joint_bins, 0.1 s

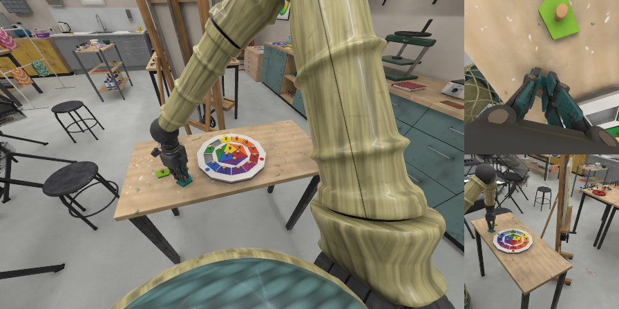R joints 139 7 37 118 -46 -40 20, 597 22 834, 0 0 -100, 70 -71 0, 13. Torso joints 496. Base. Head -21 43. Camera 128 -30 1350, 68 -26 -68, -36 -93 0

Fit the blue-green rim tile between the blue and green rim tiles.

129 130 129 128 129 125 124 0 128 128 128 128 128 128
